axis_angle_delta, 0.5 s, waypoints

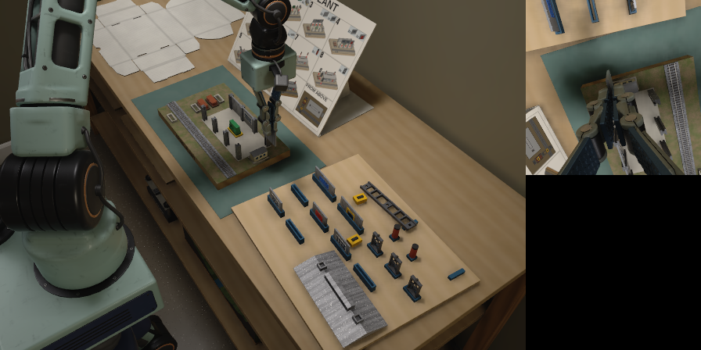R 484 172 138, -1 -1 -100, -100 4 1, 2. Base. Camera 22 -524 871, 37 58 -73, 83 -55 -2

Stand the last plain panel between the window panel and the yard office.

position: 2.6 7.3 -0.4; rotation: 0.36 -0.18 0.91 1.4; gripper: 0.0
